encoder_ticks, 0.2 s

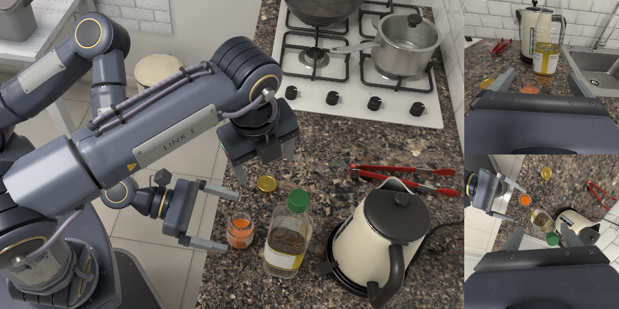R joints -48 5 -47 79 -18 85 100, 437 -310 314, 20 -4 -98, 96 -18 21, 77. L joints -25 68 43 112 19 -67 121, 384 -278 120, 68 -71 -19, -72 -69 0, 110. Torso joints 530. Camera 157 -594 869, 36 48 -80, 81 -58 2
1505,2107,1516,2951,1839,3019,3183,77,1760,2826,2535,3323,2267,1291,3427,110,530

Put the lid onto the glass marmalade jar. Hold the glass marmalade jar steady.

1444,2039,1581,3043,1751,2970,3036,77,1835,2839,2504,3420,2140,1262,3476,105,529
